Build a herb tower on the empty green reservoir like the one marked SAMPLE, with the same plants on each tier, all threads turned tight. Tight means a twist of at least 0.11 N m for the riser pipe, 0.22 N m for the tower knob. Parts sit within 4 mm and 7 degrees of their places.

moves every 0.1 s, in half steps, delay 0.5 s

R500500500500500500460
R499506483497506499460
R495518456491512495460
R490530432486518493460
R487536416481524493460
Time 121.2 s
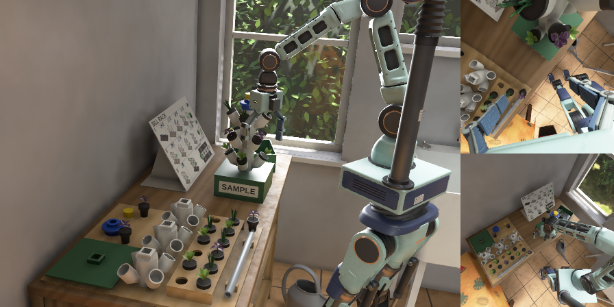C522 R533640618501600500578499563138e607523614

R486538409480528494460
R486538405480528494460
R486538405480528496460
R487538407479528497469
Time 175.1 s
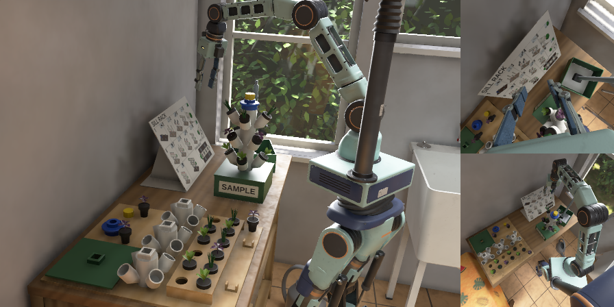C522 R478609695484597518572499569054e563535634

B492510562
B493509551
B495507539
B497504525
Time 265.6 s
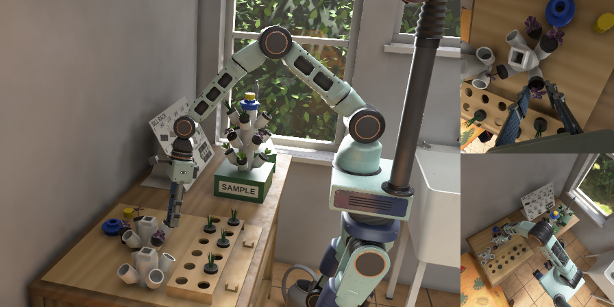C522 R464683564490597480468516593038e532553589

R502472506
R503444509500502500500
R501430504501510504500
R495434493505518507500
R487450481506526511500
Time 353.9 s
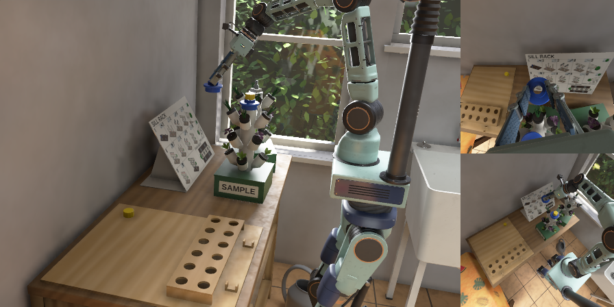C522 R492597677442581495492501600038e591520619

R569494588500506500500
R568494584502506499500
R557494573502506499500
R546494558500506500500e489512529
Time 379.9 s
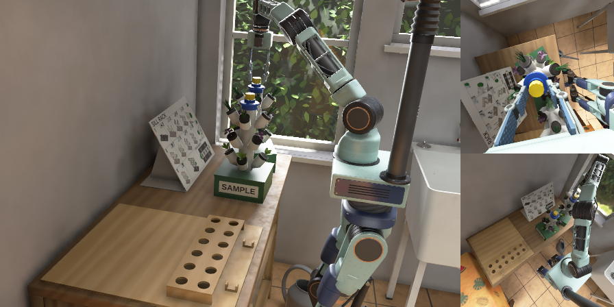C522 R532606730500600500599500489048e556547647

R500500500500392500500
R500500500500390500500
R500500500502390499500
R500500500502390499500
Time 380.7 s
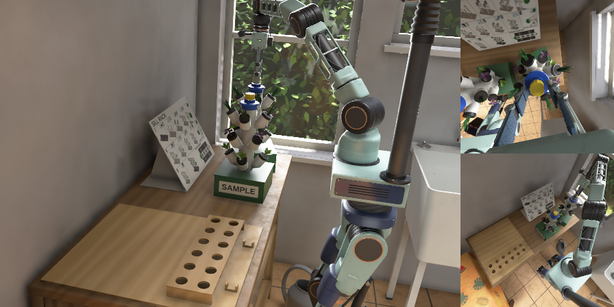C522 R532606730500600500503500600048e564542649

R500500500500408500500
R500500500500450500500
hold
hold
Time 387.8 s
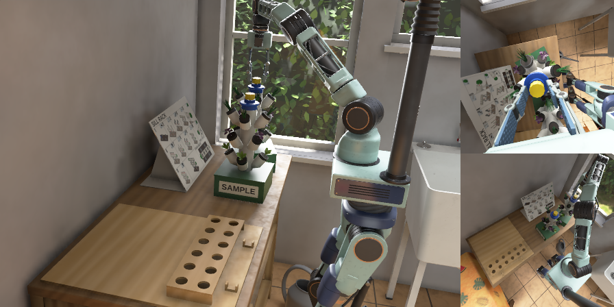C522 R532607731500600499600500494048e557547648

R500500500501390502500
R500500500501390502500e513492502
R500500500500390500500
R498502501500392500500
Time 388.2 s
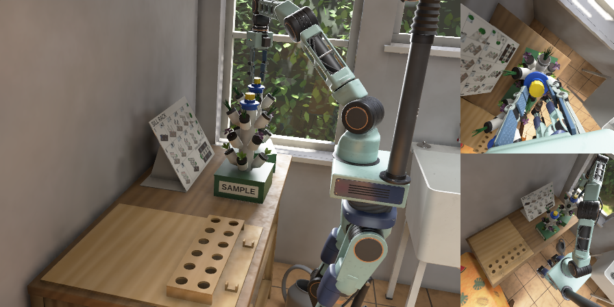C522 R532607731500600499579500561048e560545649

R500500500500392500500
R502498499502390499500
R500498500503390501500
R500500500500390500500
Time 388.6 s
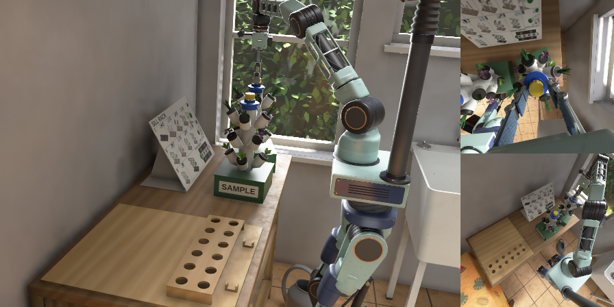C522 R532607731500600499509501600048e564543650

R500500500500414500500
R500500500500458500500
R500500500
hold
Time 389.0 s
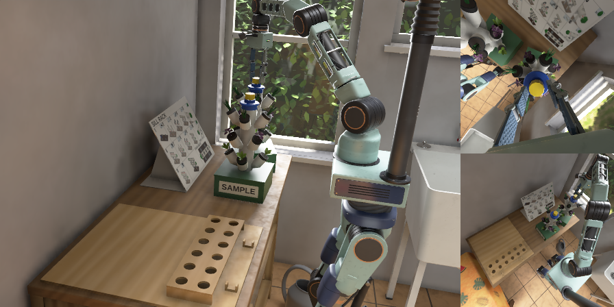C522 R532607731500600499426500567048e567541651

hold
hold
R500500500500500500460
R500500500500500500460e494502496
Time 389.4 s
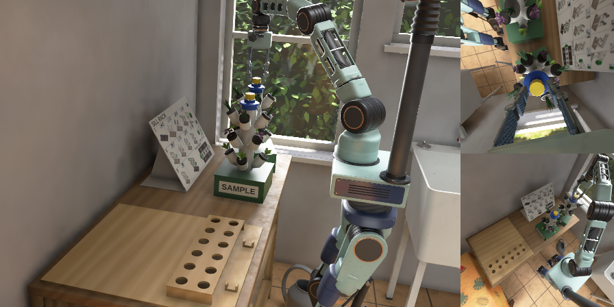C522 R532607731500600500401500514048e570540652

R500500500500500500460
R499500498500500500460
R500500500
hold
hold
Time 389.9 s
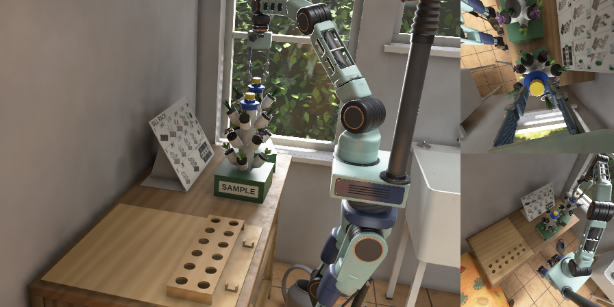C522 R532607731500600499401500514048e570541652

hold
R500500500500546500500
R500500500500592500500
R500500500500608500500
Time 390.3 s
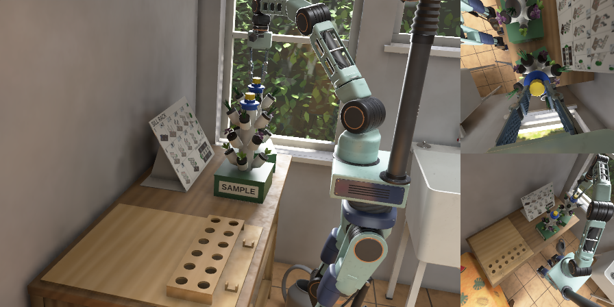C522 R532607731500600500401500514035e569541652

R500500500500608500500
R498500501500610500500
R498500501500610500500e478508493
R498500501500610500500
R499500503500608500500
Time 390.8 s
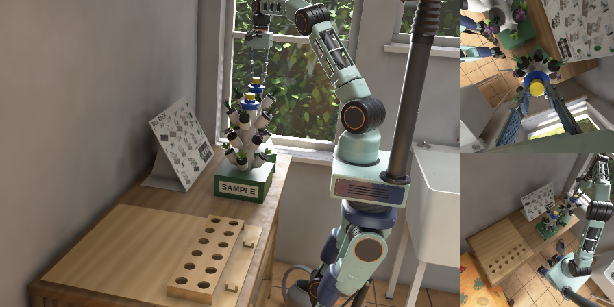C522 R532607731500600500411500546034e568541651

R497500503500612500500
R497500503500612500500
R498500505500608500500e480514498
R498500505500608500500
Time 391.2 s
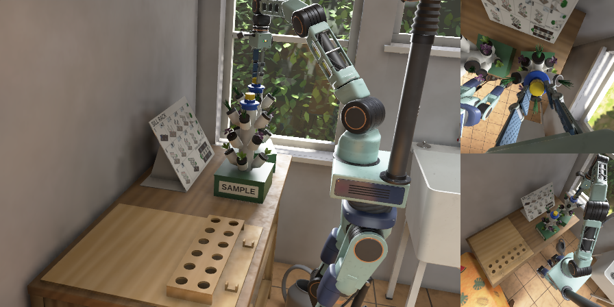C522 R532607731500600500463500593034e565542650

R498500505500610500500
R500500506500608500500
R500500506502612499500e482514496
R500500506502612499500
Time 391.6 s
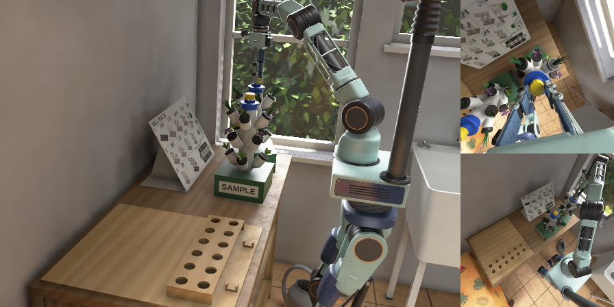C522 R532607730500600499553500585034e561544648

R502500506502610499500
R502500506502610499500
R502500506502610499500e480516496
R504500505501610497500
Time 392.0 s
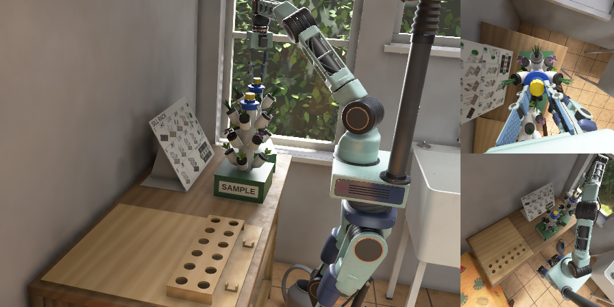C522 R532607730501600499595500531034e558546648

R504500505501612497500
R504500505501608497500
R506500504499608498500
R506500504499610498500e485518501
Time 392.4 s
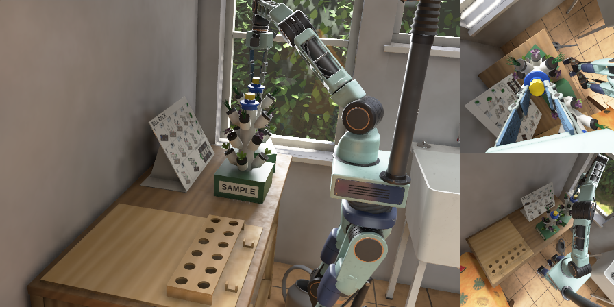C522 R531607730500600498581499442034e554549647

R505500502499612498500
R505500502499612498500
R505500502499612498500e488518502
R504500501500602500500
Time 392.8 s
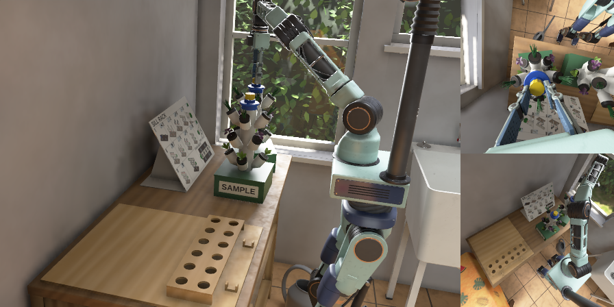C522 R531607730499600499513499401034e551552647

R504500501500564500500
hold
R503500501500504500500
hold
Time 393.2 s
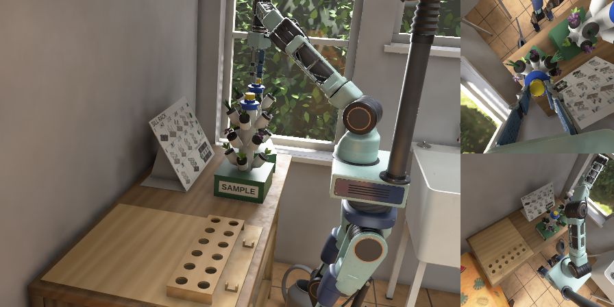C522 R531607731499600499444499417034e548555647

hold
R503500501500500500513
hold
hold
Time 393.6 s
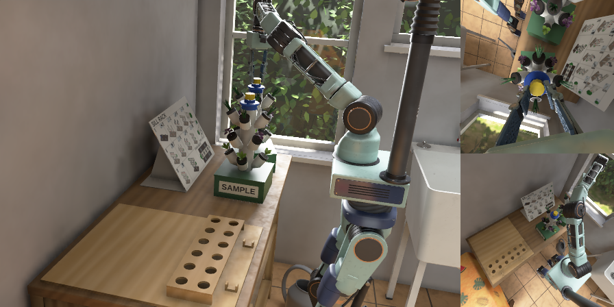C522 R531607731499600499407499462034e546557647

hold
R499500498500492500500
R499500498500454500500
R500500500500412500500e507494502
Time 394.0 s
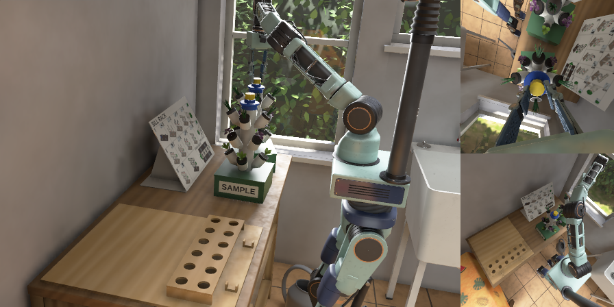C522 R532607731499600499407499463037e546557647

R500498500500394500500
R500500500500392500500
R500500500500392500500
R500500500500392500500e511488500
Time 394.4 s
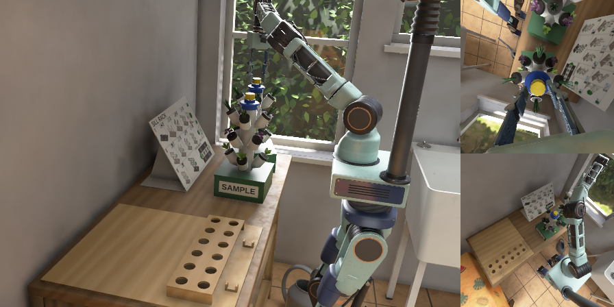C522 R532607731499600499408499461048e546557647

R500500500500390500500
R500500500500392500500
R500498500500392500500
R499500498500390500500
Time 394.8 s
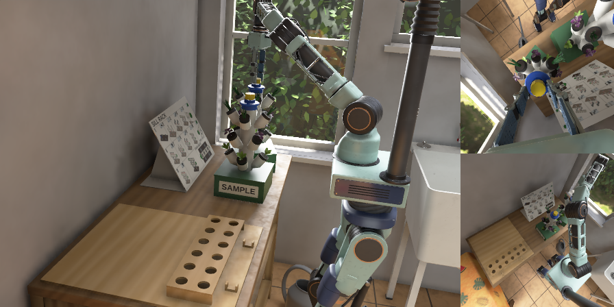C522 R532607731500600499448499414048e549554647

R500500500500390500500e511490500
R500500500500390500500
R498500501500392500500
R500500500500392500500
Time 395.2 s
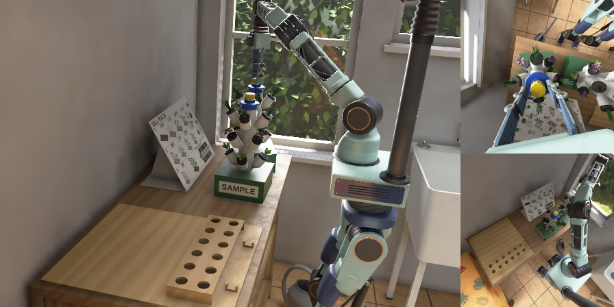C522 R532607731500600499537499407048e552551647

R500500500500390500500
R500500500500390500500e513490502
R500500500500392500500
R500500500500390500500
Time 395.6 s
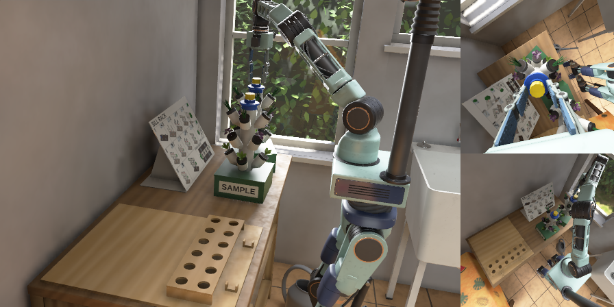C522 R532607731500600499593499464048e555548647

R500498500500390500500
R500500500500390500500
R500500500500390500500e512494504
R500500500500390500500
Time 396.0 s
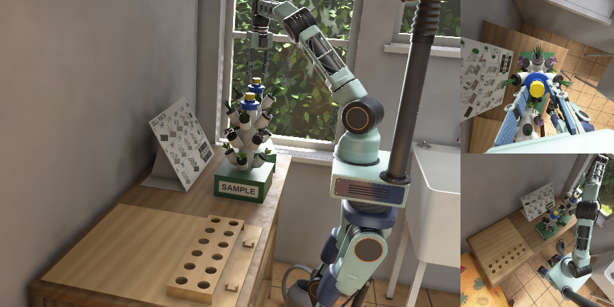C522 R532607731500600499590500544048e558546648

R497500499500390500500
R500500500500392500500
R500500500500390500500
R500500500500392500500
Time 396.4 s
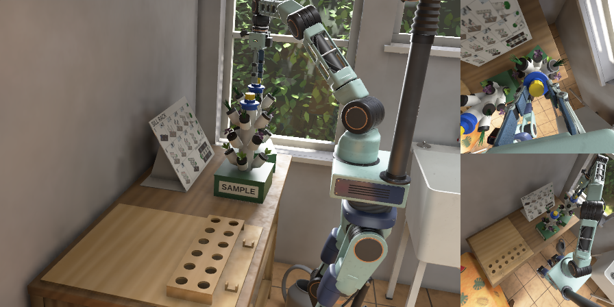C522 R532607731500600500529500596048e562543649

R500500500500390500500
R500500500500398500500e510496505
R500500500500436500500
hold
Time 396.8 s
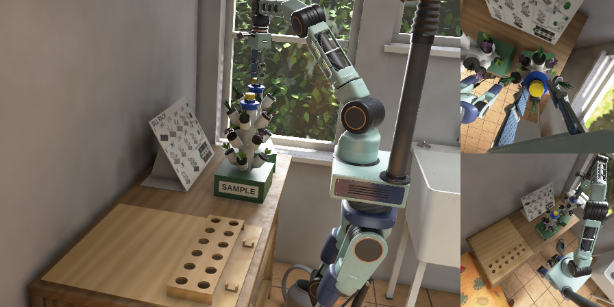C522 R532607731500600500450500586048e566542650

hold
hold
hold
R500500500500500500460
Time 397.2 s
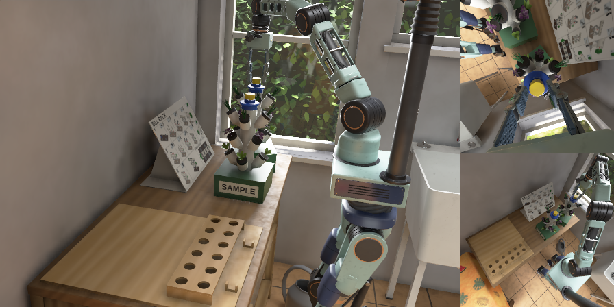C522 R532607731500600500403500524048e569541652

R500500500500500500460
R500500500500500500460
R500500500500500500460
R500500500500500500490
R500500500500500500490
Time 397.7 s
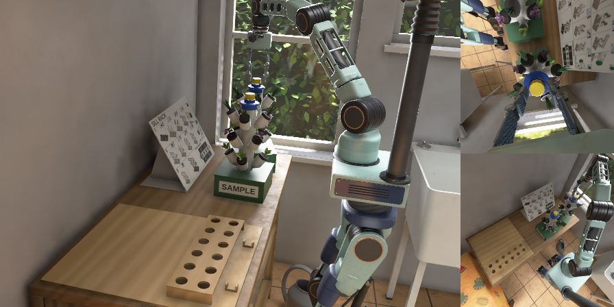C522 R532607731500600500401500514048e569541652

R500500500500500500490
hold
hold
hold
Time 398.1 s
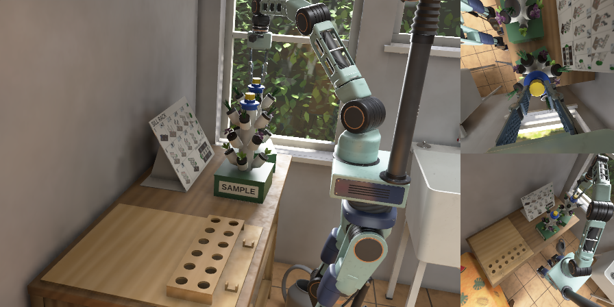C522 R532607731500600500401500514035e569541652

hold
R500500500500542500500
R500500500500586500500
R500500500500604500500
R500500500500604500500
R498500501500604500500
R498500501500604500500e480508492
R498500501500602500500
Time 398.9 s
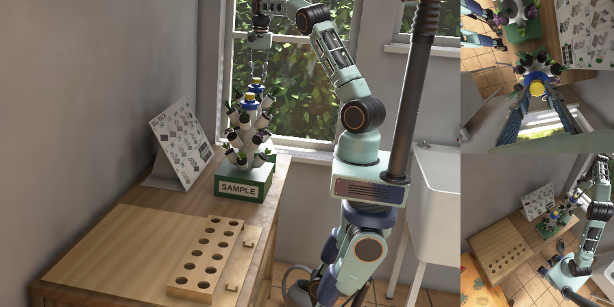C522 R532607731500600500403500526034e569541652

R499500503500604500500
R499500503500606500500
R499500503500606500500
R499500503500604500500e479512495
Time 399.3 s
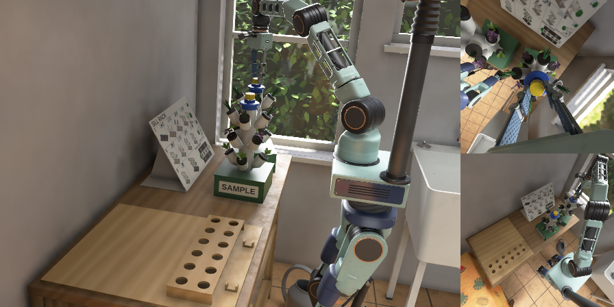C522 R532607731500600499451501587034e566542650

R499500504502602499500
R498500505502604499500
R500500506500606500500
R500500506502604499500
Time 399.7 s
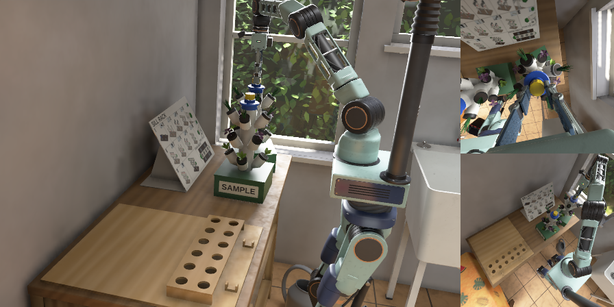C522 R532607730500600499525501597034e562543649

R500500506502604499500
R502500506502604499500e480516498
R502500506502598499500
R502500506501562497500
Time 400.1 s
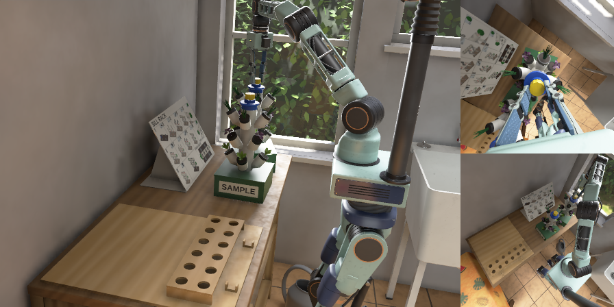C522 R532607730500600499586500550034e558545648

R502500506502524499500
hold
hold
R504500505502516499500
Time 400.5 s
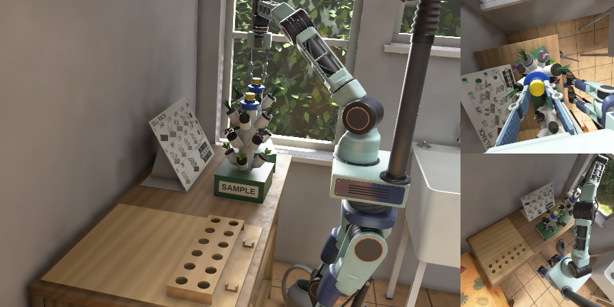C522 R532607730500600499597500476035e555548647

R504500505502528499500
R503500503500522500500
hold
hold
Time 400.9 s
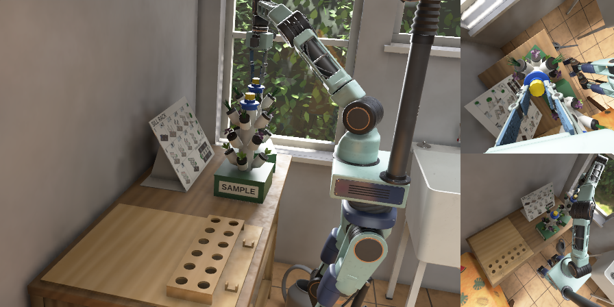C522 R531607730500600499587499450035e554549647

R501500502499520498500
R501500502499540498500
R500500500500548500500
R497498499502546499500
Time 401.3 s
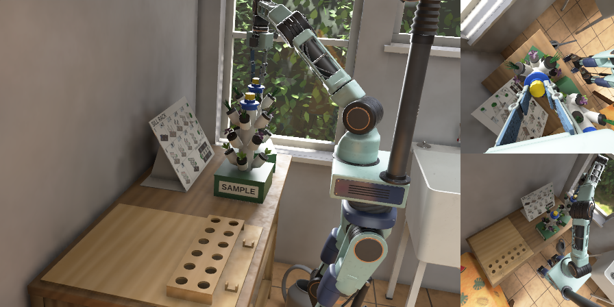C522 R532607731500600499579500439034e554549647

R498500501500530500500
hold
hold
R498500501500502500520
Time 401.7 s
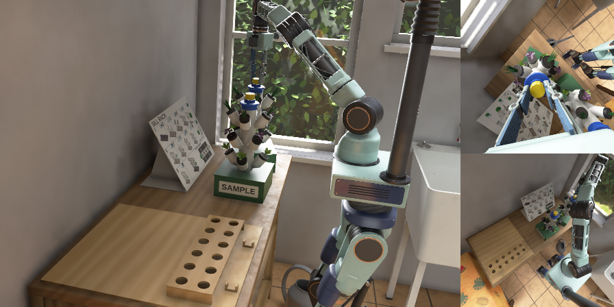C522 R532607731500600499570499428034e553550647

hold
hold
R500500500
hold
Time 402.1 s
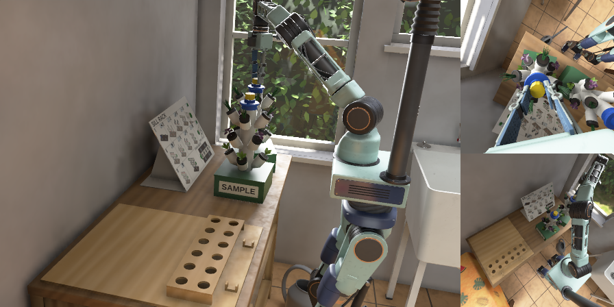C522 R532607731500600499553499415034e553550647

hold
hold
hold
R499470498
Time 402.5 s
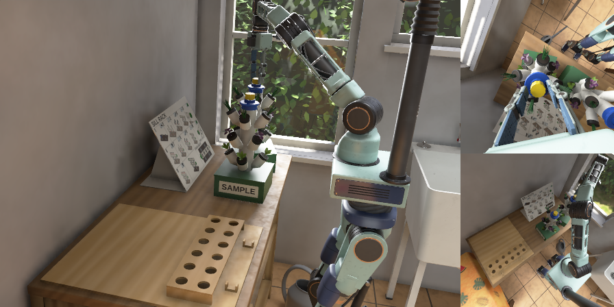C522 R532607731500600499553499415053e552550647

R502444495
R518440473e509474478
R531452449e506458443
R542462426
R551474416
R556482411
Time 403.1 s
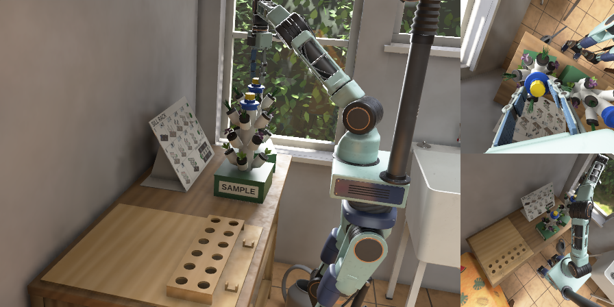C522 R532605731500600499553499415054e553550648

R554484411
R546486427
R535490443e536472445
R521494469
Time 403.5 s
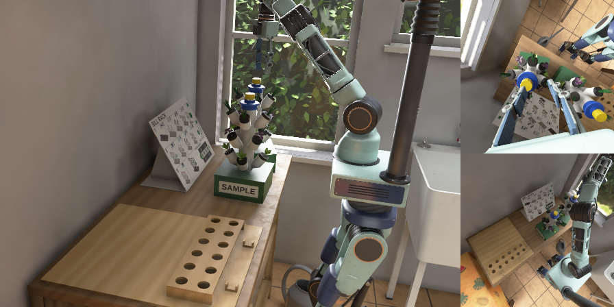C522 R536595723500600499553499415054e556541637

R505498490
hold
hold
hold
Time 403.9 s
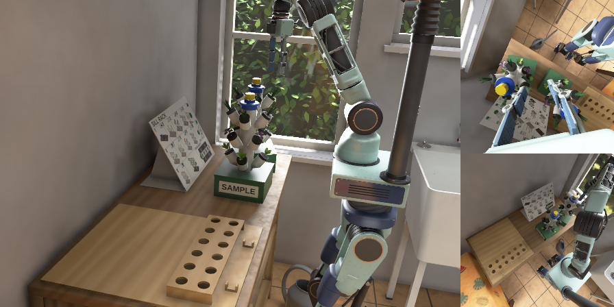C522 R549591703499600500553500415054e565529617

hold
hold
hold
hold
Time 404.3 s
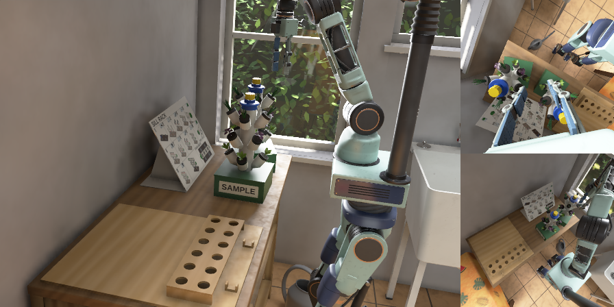C522 R551590699500600499553499415054e568527613

hold
hold
hold
hold
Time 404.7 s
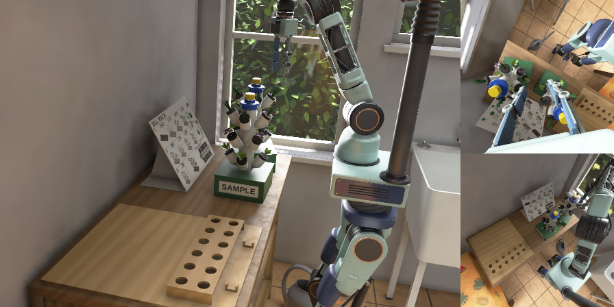C522 R551590699500600499553499415054e568527614

hold
hold
hold
hold
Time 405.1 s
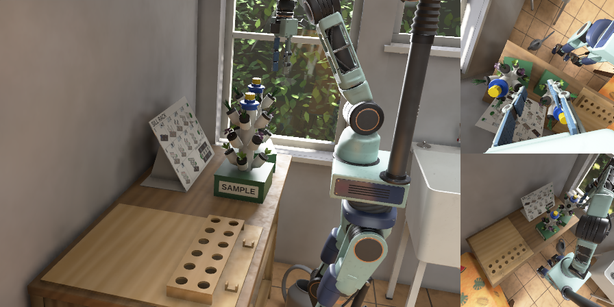C522 R551590699500600499553499415054e568527614

done
